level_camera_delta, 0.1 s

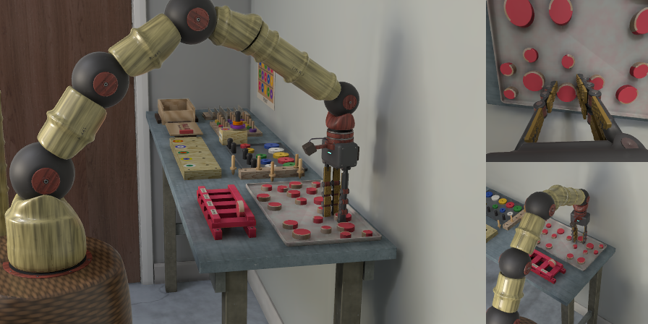R 233 573 1635, 0 100 0, -37 0 93, 39. Base. Camera 600, 0 27 96, 100 -1 0

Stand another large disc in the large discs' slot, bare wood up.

R500494501500500500491 B500500500
